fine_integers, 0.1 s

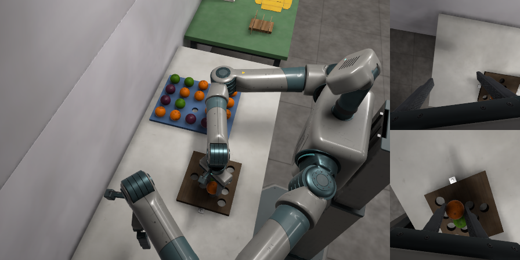R 381 210 875, 0 -1 -100, 92 -40 0, 53. L 502 505 1073, 0 0 -100, 41 -91 0, 128. Camera 244 782 2079, 21 -54 -81, -92 -40 2
38106,21042,87531,26251,17172,-66,5283,50185,50490,107254,30706,6635,-38,12800

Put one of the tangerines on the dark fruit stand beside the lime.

38118,21040,87300,26281,17197,20,5173,50192,50438,107278,30703,6632,-35,12800
